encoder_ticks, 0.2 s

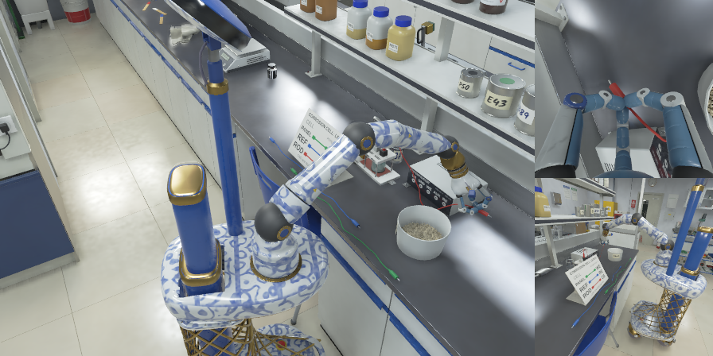R joints -28 53 -18 64 -18 44 -113, 738 112 958, 46 -31 -83, -67 49 -56, 1, tips 0 -7 130, 9 3 133, -9 3 133. Torso joints 535. Base. Camera 2 -956 2022, 4 78 -62, 100 -8 -5
1730,2648,1846,2781,1840,2554,759,1,0,-7,130,9,3,133,-9,3,133,535,0,0,2048

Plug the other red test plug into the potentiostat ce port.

1696,2558,1874,2895,1815,2499,710,0,0,1,125,-7,-4,119,9,-5,118,535,0,0,2048
